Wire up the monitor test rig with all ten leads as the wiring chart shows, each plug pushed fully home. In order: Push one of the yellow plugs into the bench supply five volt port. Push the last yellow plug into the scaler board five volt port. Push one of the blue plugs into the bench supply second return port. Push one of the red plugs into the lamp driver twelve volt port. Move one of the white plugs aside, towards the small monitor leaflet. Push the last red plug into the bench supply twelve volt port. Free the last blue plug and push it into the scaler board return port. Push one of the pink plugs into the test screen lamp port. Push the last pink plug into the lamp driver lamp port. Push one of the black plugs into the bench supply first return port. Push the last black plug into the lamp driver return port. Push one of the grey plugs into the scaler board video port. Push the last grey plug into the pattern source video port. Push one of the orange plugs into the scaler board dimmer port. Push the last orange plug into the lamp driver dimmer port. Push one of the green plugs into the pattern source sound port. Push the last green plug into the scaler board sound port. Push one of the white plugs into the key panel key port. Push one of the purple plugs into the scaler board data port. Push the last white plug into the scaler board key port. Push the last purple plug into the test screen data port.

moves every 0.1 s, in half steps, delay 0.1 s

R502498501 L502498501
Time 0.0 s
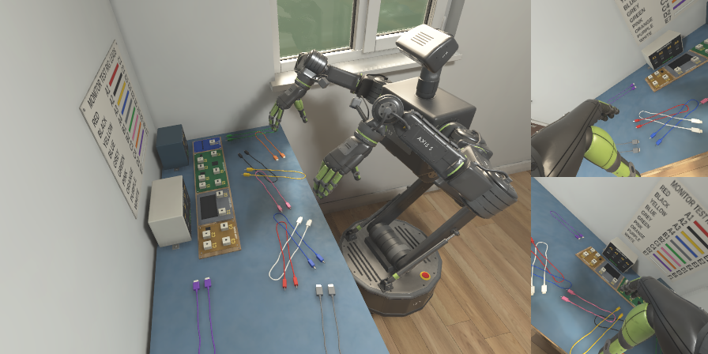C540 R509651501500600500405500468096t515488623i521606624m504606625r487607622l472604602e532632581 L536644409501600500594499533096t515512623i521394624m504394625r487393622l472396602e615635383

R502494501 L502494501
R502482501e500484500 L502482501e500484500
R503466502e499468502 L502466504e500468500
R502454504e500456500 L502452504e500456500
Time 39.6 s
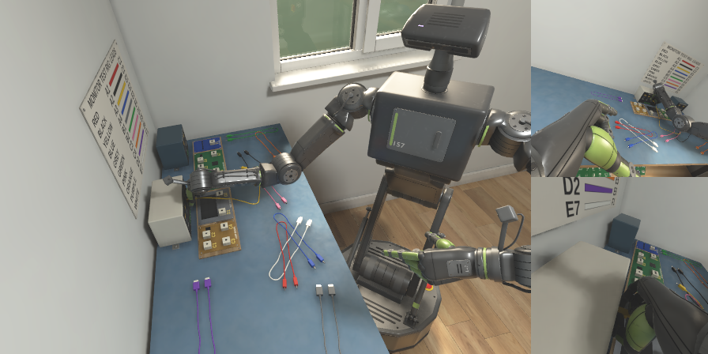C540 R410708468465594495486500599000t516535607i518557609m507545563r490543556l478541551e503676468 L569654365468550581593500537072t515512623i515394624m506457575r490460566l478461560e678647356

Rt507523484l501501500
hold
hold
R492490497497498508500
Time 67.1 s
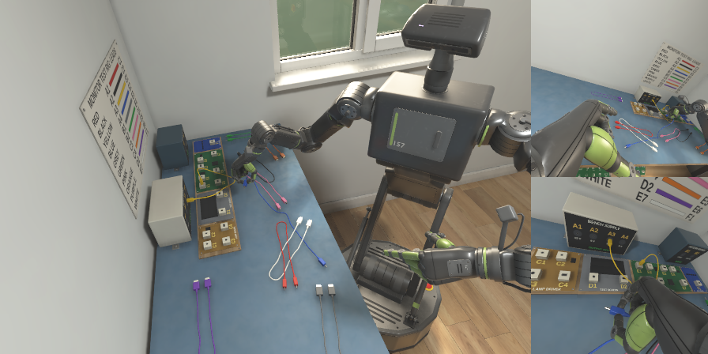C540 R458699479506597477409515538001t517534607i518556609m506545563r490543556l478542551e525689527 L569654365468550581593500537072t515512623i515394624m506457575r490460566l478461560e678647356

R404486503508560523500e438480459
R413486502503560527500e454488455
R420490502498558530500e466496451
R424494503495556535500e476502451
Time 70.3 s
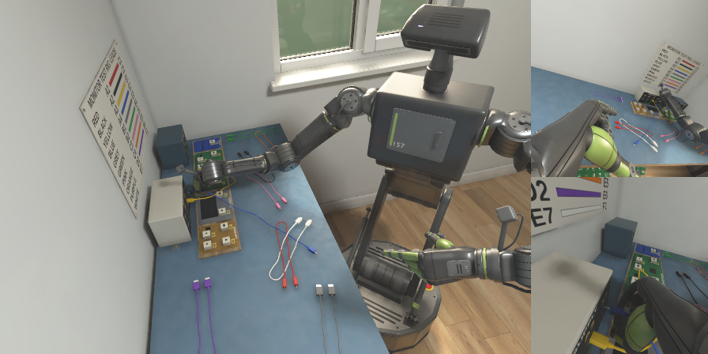C540 R412707480458590493483500599002t517534607i519556609m506545563r490543556l478542551e504682493 L569654365468550581593500537072t515512623i515394624m506457575r490460566l478461560e678647356

hold
R502498501500500500500
R502498501
hold
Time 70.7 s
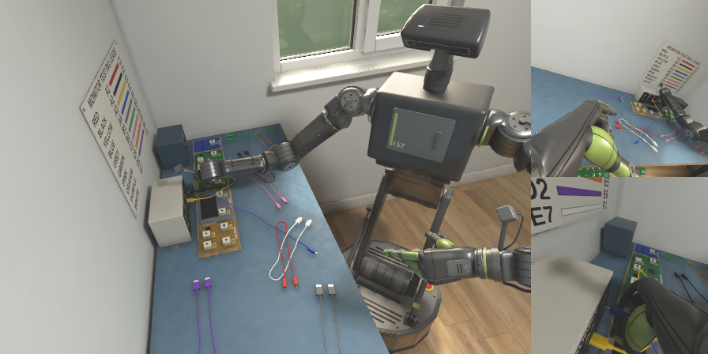C540 R412708480459591493483500599001t517534607i519556609m506545563r490543556l478542551e504682493 L569654365468550581593500537072t515512623i515394624m506457575r490460566l478461560e678647356

hold
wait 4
R502498501
hold
R500498500
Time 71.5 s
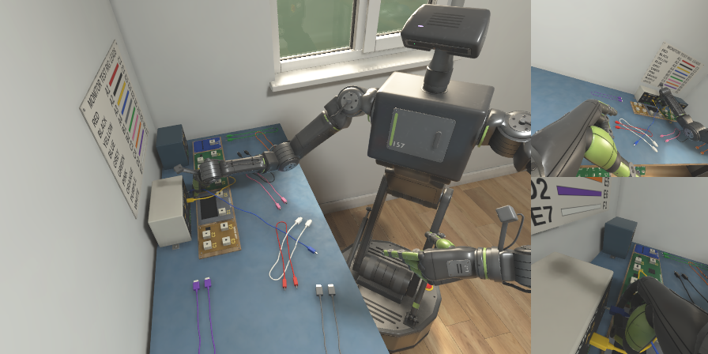C540 R412708480459591493483500599001t517534607i519556609m506545563r490543556l478542551e504682493 L569654365468550581593500537072t515512623i515394624m506457575r490460566l478461560e678647356

R498498499
R496498499
R496496499
hold
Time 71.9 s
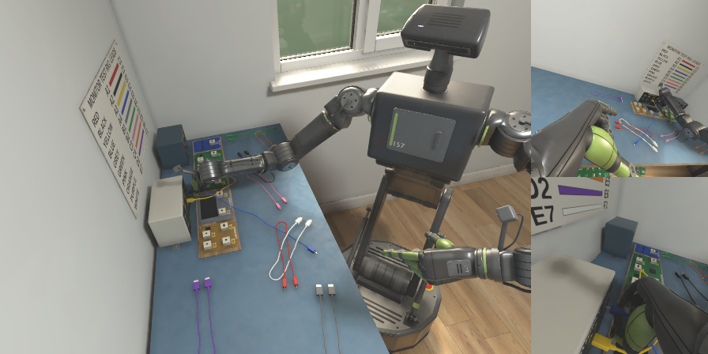C540 R411708480459591493483500599001t517534607i519556609m506545563r490543556l478542551e503682492 L569654365468550581593500537072t515512623i515394624m506457575r490460566l478461560e678647356

Rt501510495i501490494
R500498500t502512495i502489493
Rt501511495i502490494
Rt502512494i502489493
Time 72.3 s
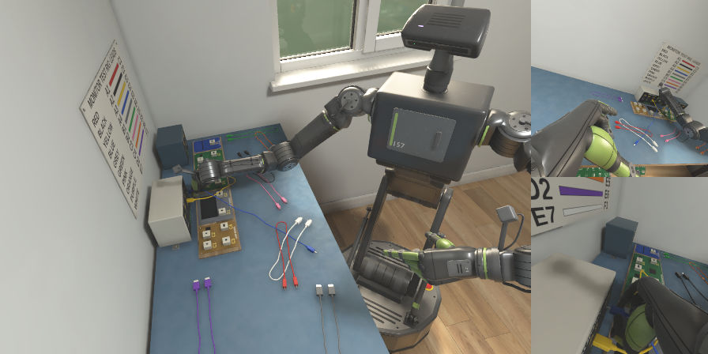C540 R411708480458591493483500599001t517534607i520556609m506545563r490543556l478542551e503681492 L569654365468550581593500537072t515512623i515394624m506457575r490460566l478461560e678647356

Rt502513494i501487492
Rt501508496i501491494
Rt502510495i502490494
Rt502509495i502490494
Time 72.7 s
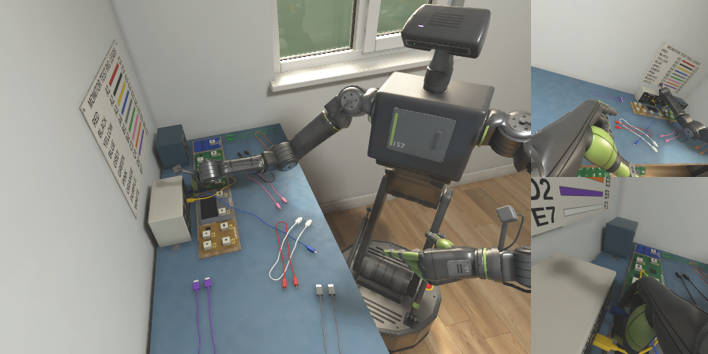C540 R411708480458591493483500599001t517534607i519556609m506545563r490543556l478542551e503681492 L569654365468550581593500537072t515512623i515394624m506457575r490460566l478461560e678647356

Rt502511494i502489493
Rt501512494i501488493
R500498500t502511495i502489494
R497496498501502498500t502515492i502486491
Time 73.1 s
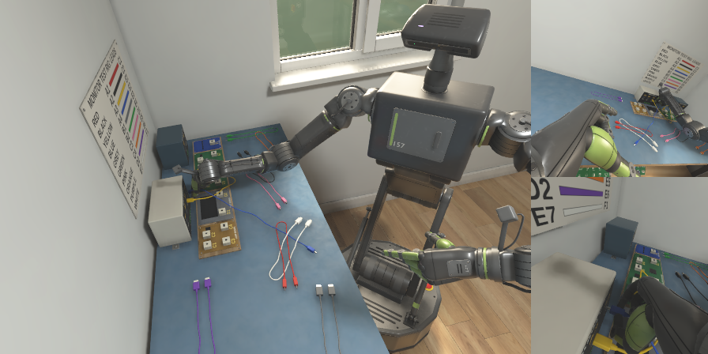C540 R411708480459591493483500599001t517534607i520556609m506545563r490543556l478542551e503681492 L569654365468550581593500537072t515512623i515394624m506457575r490460566l478461560e678647356

R493494495501506496500t502517491i502483489
R491494496501506498500t503519489i502481487
R488496496500506500500t503521487i503479485
R488496496500506500500t505523485i505477482
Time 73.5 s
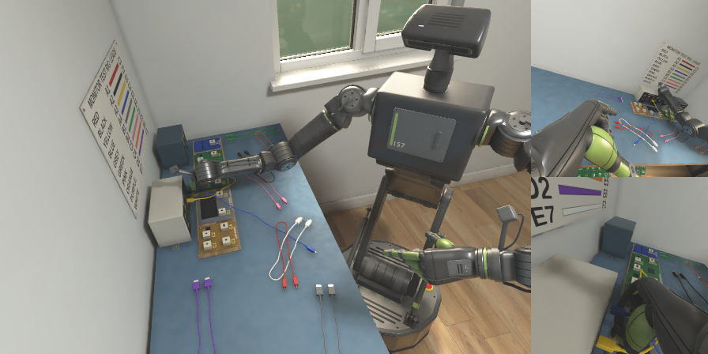C540 R410707480460592496487499599001t516535607i519557609m506545563r490543556l478542551e501679489 L569654365468550581593500537072t515512623i515394624m506457575r490460566l478461560e678647356

R488496496499506502500t505524484i505476481
R488496496t506524484
R489496495499502502500
R489496495
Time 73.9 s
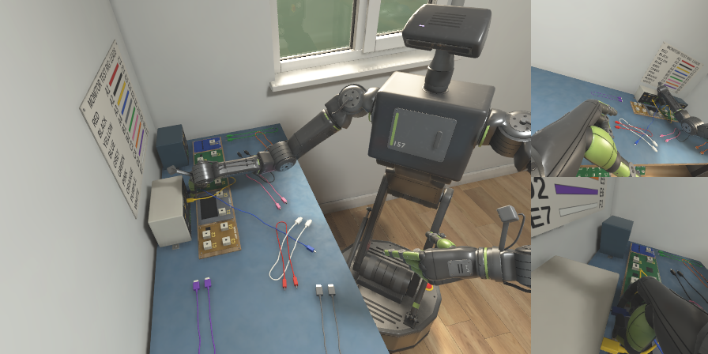C540 R409707480460592497491500600001t514535606i518557610m506545563r490543556l478542551e500677487 L569653365468550581593500537072t515512623i515394624m506457575r490460566l478461560e678647356

hold
hold
hold
hold
R495496497
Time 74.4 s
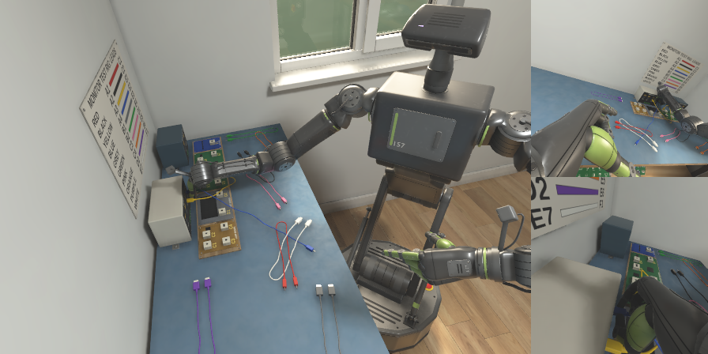C540 R408708480460591497492500600000t514535606i519557610m506545563r490543556l478542551e499677486 L569654365468550581593500537072t515512623i515394624m506457575r490460566l478461560e678647356

R493494495500500503500
hold
R495496497499498502500
R498496496499494502500
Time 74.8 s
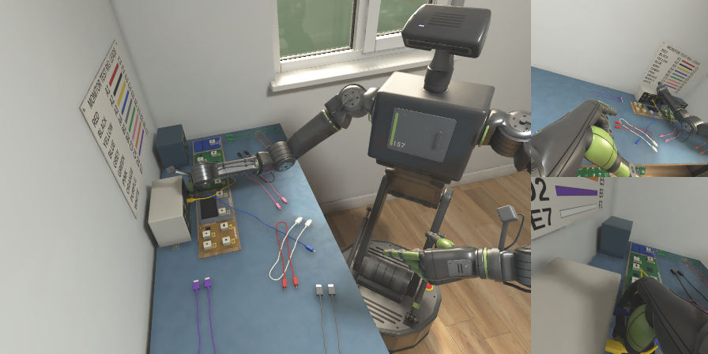C540 R408707480459591497492499600000t514535606i519557610m506545563r490543556l478542551e499677486 L569653365468550581593500537072t515512623i515394624m506457575r490460566l478461560e678647356

R503496500500490500500t508523485i506476480
R507498500500488500500
R512498501500488500500
R510498500500492500500
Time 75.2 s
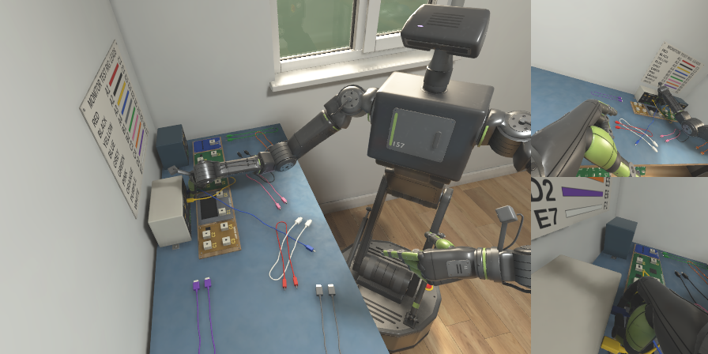C540 R408708479459591494486500599001t516535607i518557610m506545563r490543556l478542551e501679488 L568654365468550581593500537072t515512623i515394624m506457575r490460566l478461560e678647356

R507496500
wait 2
R504496501t502513493i503486492
R503496500t500501500i500499500
Rt500498500i500502500
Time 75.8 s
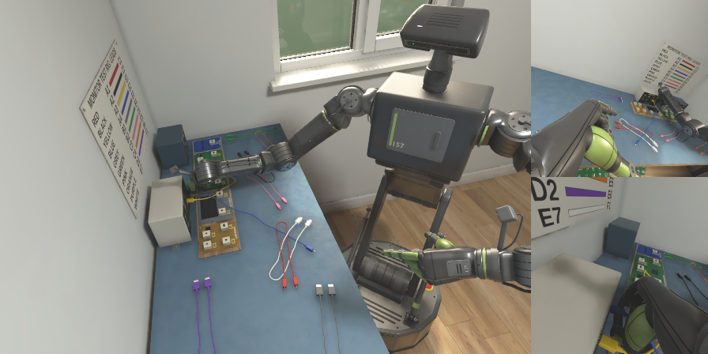C540 R409708479459591493483500599001t518535607i518557610m506545563r490543556l478542551e502680490 L569654365468550581593500537072t515512623i515394624m506457575r490460566l478461560e678647356

Rt500495501i499504500
R503496500t500492500i499509498m500499503r500499502l500499501
R504494501t500491500m500499507r500496504l500500503
R507490500i500504499m500498507r500499505l500499503
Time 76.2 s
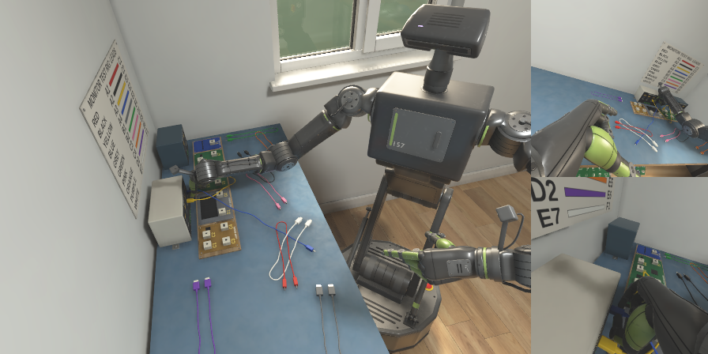C540 R409707480459591493483500599006t518532607i518562610m506544563r490543556l478542551e502680490 L569654365468550581593500537072t515512623i515394624m506457575r490460566l478461560e678647356

R513484499t499493500i500499499m500500506r500499503l501498506
R520476499t499494500m500500505r500501504
R522470503t499500500l500500503
R515478506t500505499r500500503l500500502
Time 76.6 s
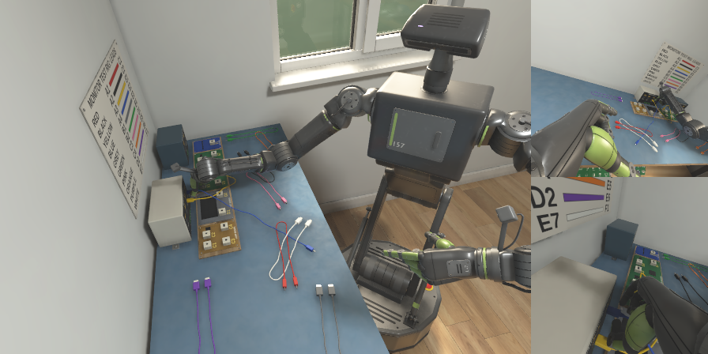C540 R411704479459591493483500599015t517524606i517565608m506543572r490541562l479540557e502681491 L569654365468550581593500537072t515512623i515394624m506457575r490460566l478461560e678647356

Rt500506499r500500502
R503498502t500504500
Rr500499501
R506496502r500499501
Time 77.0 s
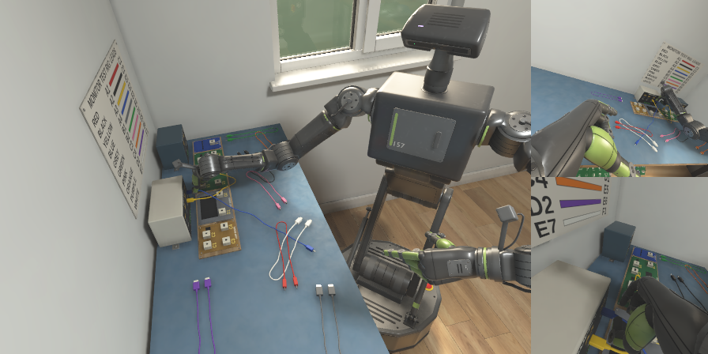C540 R413702480459591493483500599009t517530606i518565608m506543574r490541565l478540559e503681492 L569654365468550581593500537072t515512623i515394624m506457575r490460566l478461560e678647356

R527486507
R554476514502498501500r500500501e522520538
R579466519507486505500
R596460524513470509500
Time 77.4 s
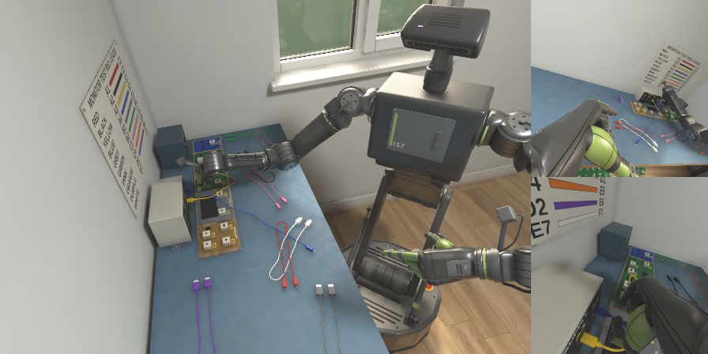C540 R418700481459591494482499598009t517530606i518565608m506543574r490540566l478540559e505684496 L569654365468550581593500537072t515512623i515394624m506457575r490460566l478461560e678647356

R608462513518456513500
R613466497522444513500
R608480466521436508500e561510587
R597496432516434502500e542500562
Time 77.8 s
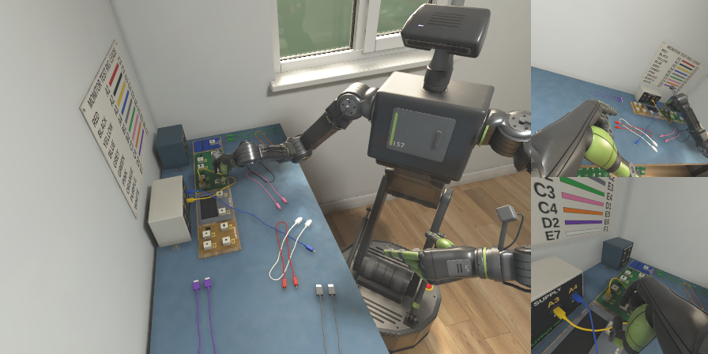C540 R440692483453588492454484588009t517530606i518565608m506543574r490540566l478540559e519691516 L569653365468550581593500537072t515512623i515394624m506457575r490460566l478461560e678647356

R580510407508436496500e525500530
R568520397500440490500e513504506
R562524392495446487500e505508489
R561524389490450486500e502512480
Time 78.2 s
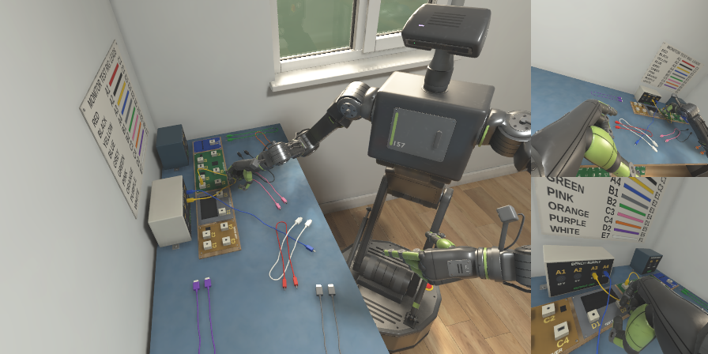C540 R460695462464590476417481553009t517530606i518565608m506543574r490540566l478540559e526692523 L569654365468550581593500537072t515512623i515394624m506457575r490460566l478461560e678647356

R561522389486456488500e504516471
R563524390485462487500e505520462
R563524390485468490500e506522453
R563524390486472492500e508524444
